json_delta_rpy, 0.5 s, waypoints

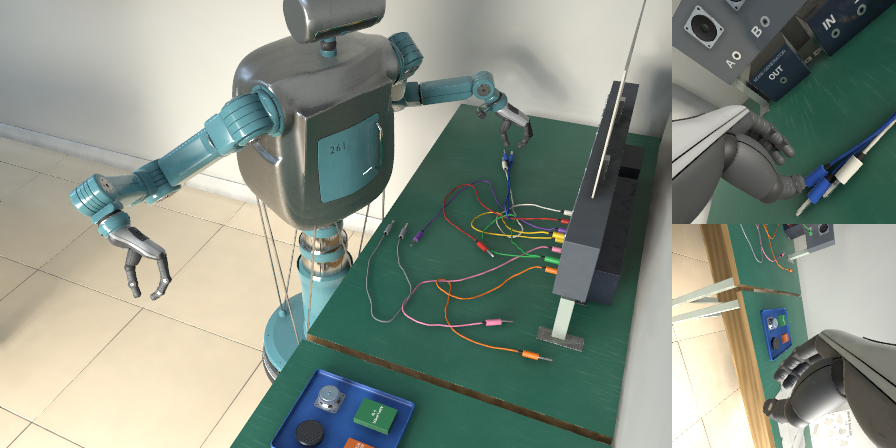R 181 -595 225, 35 -39 -85, 74 67 -1, 25, tips 15 27 124, 21 67 125, 4 67 125. L 192 632 64, 0 7 -100, -79 -61 -5, 25, tips 15 -27 124, 21 -66 125, 4 -67 125. Base. Camera 1164 -872 1114, -62 49 -62, 65 76 -4

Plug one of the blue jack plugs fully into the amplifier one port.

{"right": {"thumb": {"thumb_x": -0.1, "thumb_y": 0.2, "thumb_z": 0.1}, "index": {"index_x": -0.2, "index_y": 0.8, "index_z": -0.3}, "middle": {"middle_x": 0.2, "middle_y": 0.1, "middle_z": 0.0}}, "left": {"position": {"x": -7.4, "y": 24.8, "z": -37.0}, "rotation": {"roll": 0.0, "pitch": 0.0, "yaw": -2.6}, "grip": 0.25, "thumb": {"thumb_x": -0.2, "thumb_y": -0.1, "thumb_z": 0.2}, "index": {"index_x": -0.4, "index_y": -0.6, "index_z": -0.1}, "middle": {"middle_x": 0.2, "middle_y": -0.6, "middle_z": 0.1}}, "base": {"forward": 0.0, "left": 0.1, "turn_left": 0.0}}
